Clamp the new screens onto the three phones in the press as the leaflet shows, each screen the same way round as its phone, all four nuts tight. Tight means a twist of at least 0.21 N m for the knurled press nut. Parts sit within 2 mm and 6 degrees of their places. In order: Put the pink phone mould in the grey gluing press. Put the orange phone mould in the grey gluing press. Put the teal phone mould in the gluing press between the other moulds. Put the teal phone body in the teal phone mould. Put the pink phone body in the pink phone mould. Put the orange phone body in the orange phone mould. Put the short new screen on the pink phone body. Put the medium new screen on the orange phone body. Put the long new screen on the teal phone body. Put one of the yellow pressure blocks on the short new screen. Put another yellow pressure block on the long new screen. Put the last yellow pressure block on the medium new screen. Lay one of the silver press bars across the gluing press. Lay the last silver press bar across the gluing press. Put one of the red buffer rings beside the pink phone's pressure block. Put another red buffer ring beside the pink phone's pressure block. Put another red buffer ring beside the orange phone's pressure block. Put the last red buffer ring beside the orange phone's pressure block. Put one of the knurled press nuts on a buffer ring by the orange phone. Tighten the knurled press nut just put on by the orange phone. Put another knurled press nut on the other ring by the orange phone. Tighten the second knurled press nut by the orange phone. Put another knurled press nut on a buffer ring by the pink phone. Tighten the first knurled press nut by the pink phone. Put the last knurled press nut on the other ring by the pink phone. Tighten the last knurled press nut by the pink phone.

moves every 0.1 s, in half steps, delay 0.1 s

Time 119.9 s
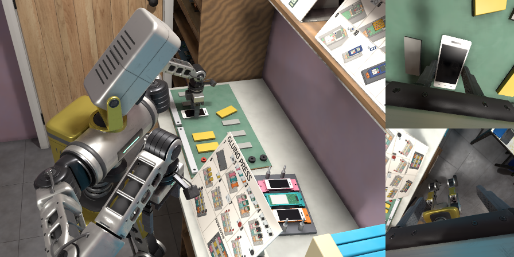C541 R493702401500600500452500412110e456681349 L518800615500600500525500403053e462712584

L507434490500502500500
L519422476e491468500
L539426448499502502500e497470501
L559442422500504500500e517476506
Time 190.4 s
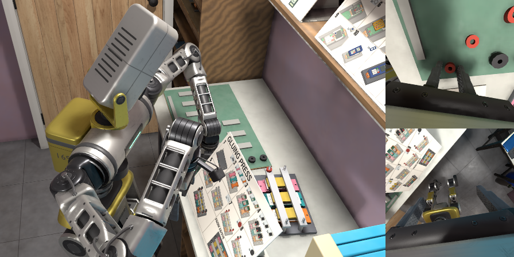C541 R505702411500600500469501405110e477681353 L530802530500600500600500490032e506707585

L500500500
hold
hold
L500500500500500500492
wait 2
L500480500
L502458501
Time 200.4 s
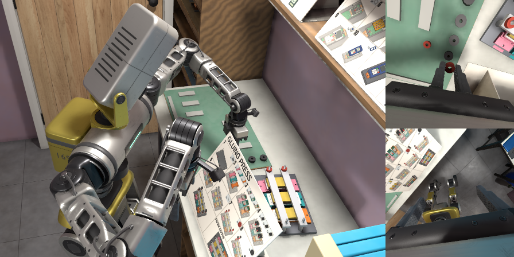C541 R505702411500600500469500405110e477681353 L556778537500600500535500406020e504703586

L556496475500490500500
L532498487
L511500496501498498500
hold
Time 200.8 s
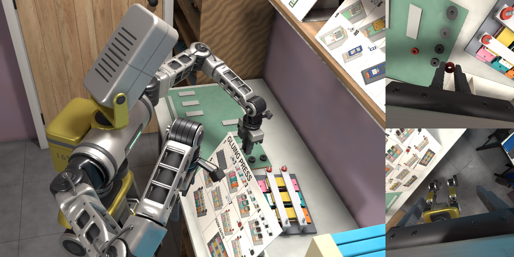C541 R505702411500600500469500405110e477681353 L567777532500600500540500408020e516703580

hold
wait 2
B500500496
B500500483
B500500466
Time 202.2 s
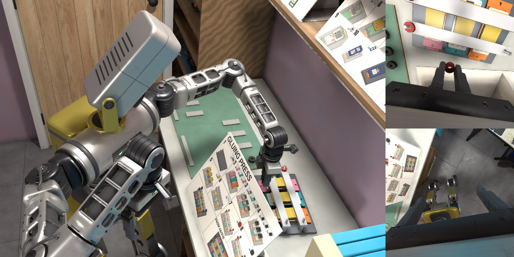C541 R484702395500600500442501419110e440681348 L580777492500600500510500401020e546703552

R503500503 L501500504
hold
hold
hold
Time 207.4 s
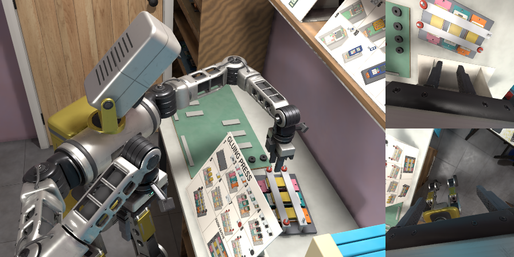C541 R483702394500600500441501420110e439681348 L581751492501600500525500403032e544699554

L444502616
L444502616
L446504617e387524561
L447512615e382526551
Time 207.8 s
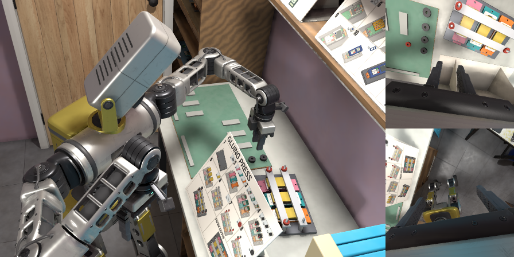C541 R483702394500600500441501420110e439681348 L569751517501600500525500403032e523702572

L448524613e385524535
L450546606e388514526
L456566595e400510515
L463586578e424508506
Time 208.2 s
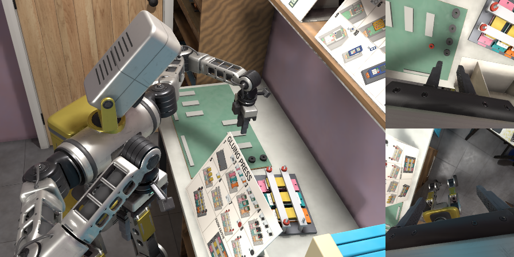C541 R483702394500600500440501420110e439681348 L558756541500600500525500403032e498707581

L472598558e447510501
L480602540e473510499
L490594524e492510499
L496582513e504512499
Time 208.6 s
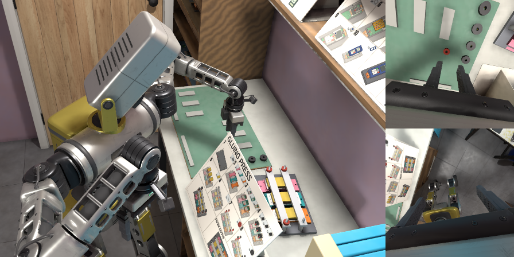C541 R483702394500600500441501420110e439681348 L552777554500600500525500403032e486709581

L498568506e511510499
L499550502e511508499
L500536500e509508499
L500518500
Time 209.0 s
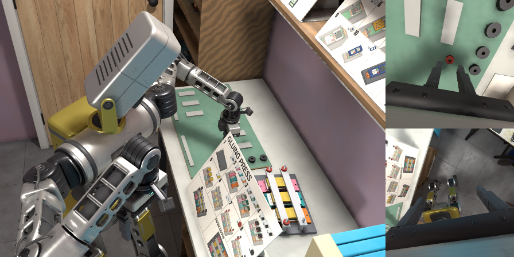C541 R483702394500600500441501420110e439681348 L551792556500600500525500403032e488712581

hold
L500500500
hold
L500504500
L500518500
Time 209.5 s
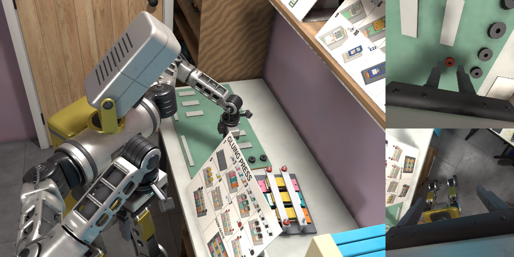C541 R483702394500600500441501420110e439681348 L551794556500600500525500403032e489712581

L500532500
L500534500
L500526500
L500514500
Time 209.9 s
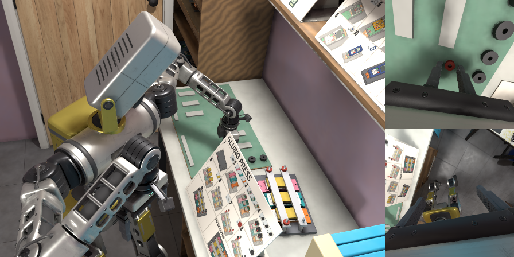C541 R483702394500600500441500420110e439681348 L551800556500600500525500403032e491713581

hold
hold
L500500500500500500479
hold
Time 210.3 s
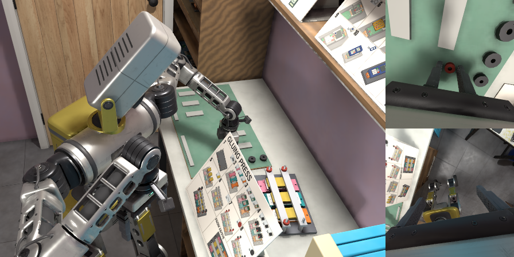C541 R483702394500600500441501420110e439681348 L551802556500600500525500403032e492713581

hold
hold
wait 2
L500480500
L501458498e478494503
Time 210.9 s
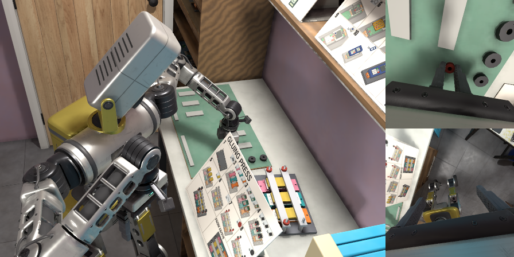C541 R483702394500600500441500420110e439681348 L551801556500600500525500403019e492713581

L502436494e480492502
L509424484e489490503
L527424456
L547434429
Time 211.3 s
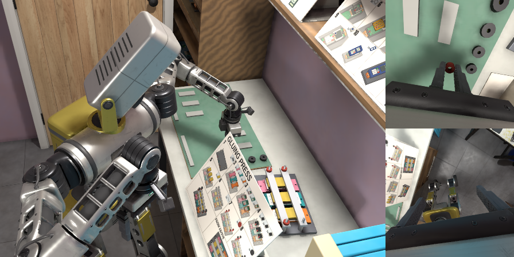C541 R483702394500600500441500420110e439681348 L552787553500600500525500403019e488712581

L560452408
L566470398e611494478
L566486396
L567492394498500499500
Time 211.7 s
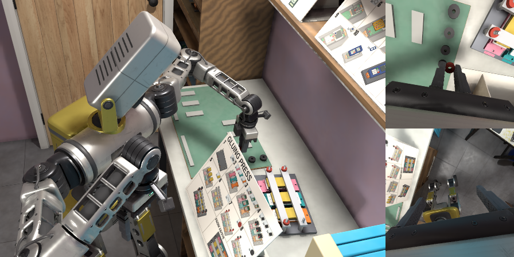C541 R483702394500600500441500420110e439681348 L565778533500600501525501403019e507709578

L567498394
L567500394
L566500396
L567498394
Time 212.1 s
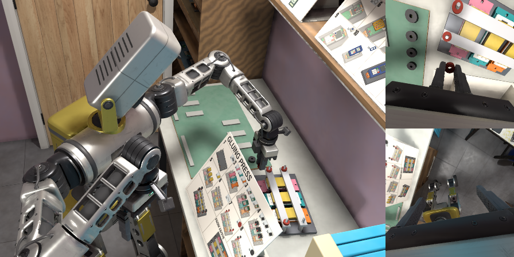C541 R483702394500600500441500420110e439681348 L580777511499600500525500403019e533703566

L567498394e585472396
L567500394
L568500396
L565504399
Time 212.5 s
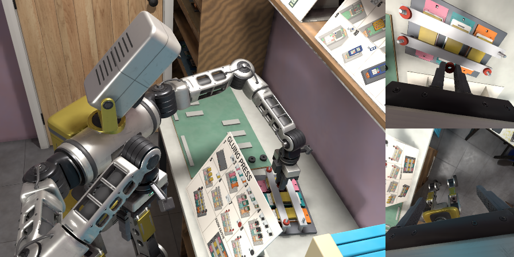C541 R483702394500600500441500420110e439681348 L594777488499600500525500403019e551697544

L561506406
L553508417
L544512432
L534516448
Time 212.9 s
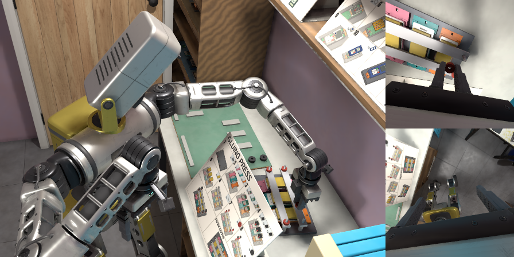C541 R483702394500600500441500420110e439681348 L607779468499600500525500403019e560699520

L521520469
L511524487
L505516497
hold
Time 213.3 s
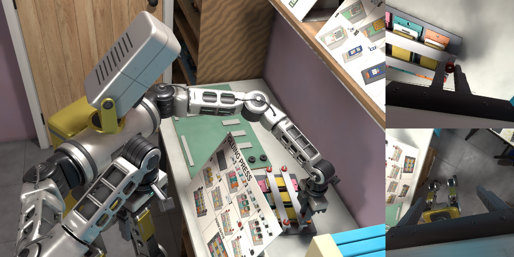C541 R483702394500600500441500420110e439681348 L610783462500600500525500403019e561704509

L500500500
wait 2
L500502500
L500504500
L500506500
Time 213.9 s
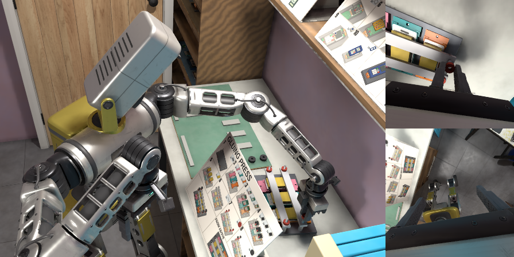C541 R483702394500600500441501420110e439681348 L611784462500600500525500403019e561704509

L500506500
L500508500
L500508500
hold
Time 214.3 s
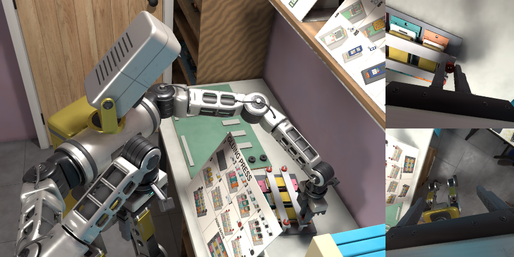C541 R483702394500600500441501420110e439681348 L611785462500600500525500403019e561705508

hold
hold
L500510500
L500522500
L500526500
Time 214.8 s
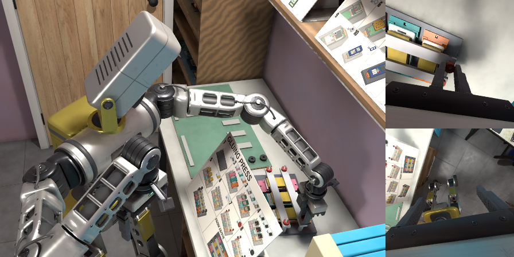C541 R483702394500600500441501420110e439681348 L611787462500600500525500403019e561706508

L500520500500500500510
L500510500501500498508
hold
L500500500500500500500
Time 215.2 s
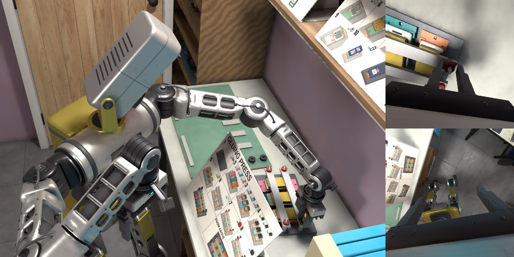C541 R483702394500600500441501420110e439681348 L611791462500600500525500403029e561708507

hold
hold
hold
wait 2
L500482500
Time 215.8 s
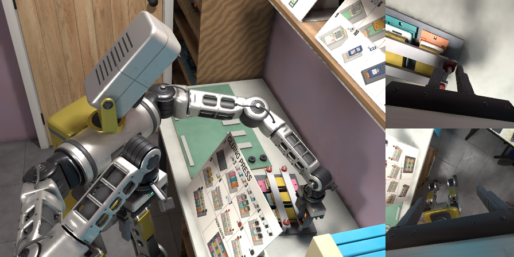C541 R483702394500600500441501420110e439681348 L611791462500600500525500403027e561708507

L499464502500504500500
L498458506500520500500
L493468508500542500540
L489482513500558500540e501480522
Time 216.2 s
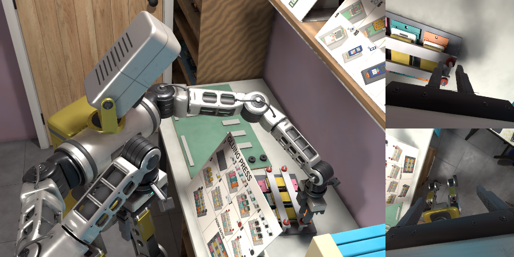C541 R483702394500600500441501420110e439681348 L610784463500600500515500401030e561705509

L485494518500568500540
L485498520500572500538
L484498522500572500500
L485500520500570500500
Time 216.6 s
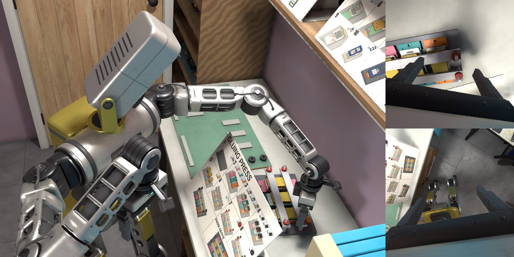C541 R483702394500600500441501420110e439681348 L607782467501600500465500406106e561702515

L485500518500570500500
L486502516502572501500
L488502517502572501500
L488502517499572502500
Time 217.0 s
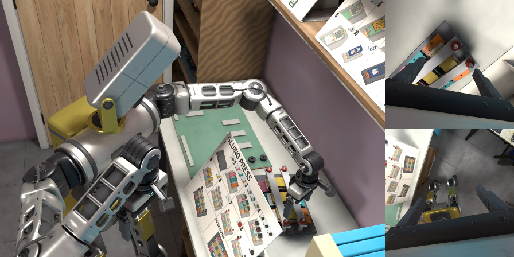C541 R483702394500600500441501420110e439681348 L604782471501600500422501437106e560702521

L489504515499570502500
L492512512500562500500
L493520508500550500500
L497526503500528500500
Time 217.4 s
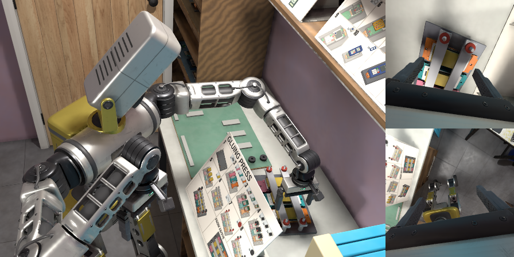C541 R483702394500600500441501420110e439681348 L602784474500600500402500481106e559702525

L500528500500510500500
L500518500
L500508500
L500500500
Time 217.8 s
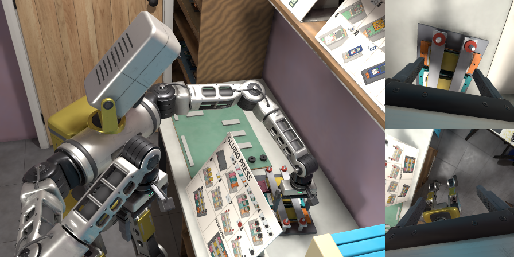C541 R483702394500600500441501420110e439681348 L602789474500600500401500490106e559705524

hold
L500502500
L500514500
L500528500
L502532501e503506486
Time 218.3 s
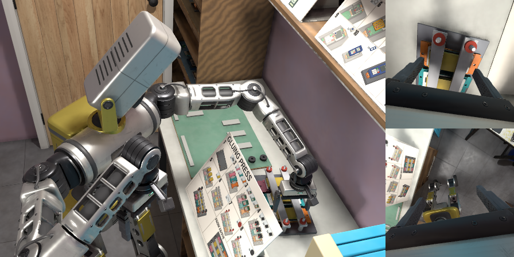C541 R483702394500600500441501420110e439681348 L602790474500600500401500490106e559705524

L500528500e502504488
L501516498e499506496
hold
hold
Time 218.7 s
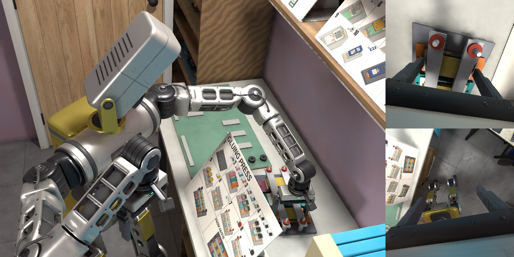C541 R483702394500600500441500420110e439681348 L602796474500600500401500490106e559707522

L500500500500500500486
hold
hold
hold
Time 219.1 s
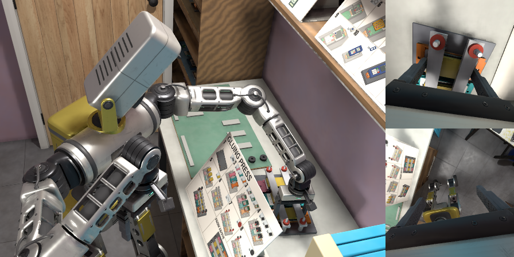C541 R483702394500600500441501420110e439681348 L602796474500600500401500489093e559707522

hold
hold
L500500500500500500508
hold
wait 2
